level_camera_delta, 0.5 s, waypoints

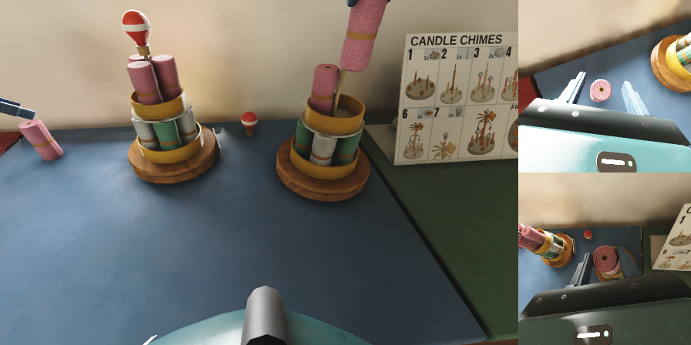R 155 38 403, -23 70 67, 95 0 32, 45. L -549 257 486, 37 71 60, 85 0 -52, 66. Base. Head 1 43. Camera 393, 0 68 73, 100 0 0

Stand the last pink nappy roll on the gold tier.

R500523501500500500496 L499526500501500500500 B500500500
